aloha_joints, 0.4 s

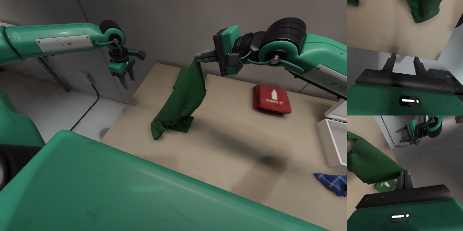R joints 88 32 -75 117 -103 44 -71, 527 85 1222, 27 83 -49, 15 47 87, 2. L joints 109 70 -112 114 -86 83 -47, 509 387 1044, 0 0 -100, -100 -1 0, 51. Torso joints 693. Base. Head 20 55. Camera 123 26 1473, 54 20 -82, 34 -94 0
[1.901, 1.219, -1.961, 1.987, -1.506, 1.450, -0.820, 0.47, 1.528, 0.562, -1.317, 2.049, -1.792, 0.765, -1.247, 0.02, 0.693, 0.000, 0.000, 0.000, 0.349, 0.960]

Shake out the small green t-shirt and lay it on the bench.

[1.902, 1.219, -1.960, 1.988, -1.505, 1.452, -0.821, 0.47, 1.570, 0.660, -1.204, 2.014, -1.567, 0.779, -1.411, 0.03, 0.693, 0.000, 0.000, 0.000, 0.349, 0.960]
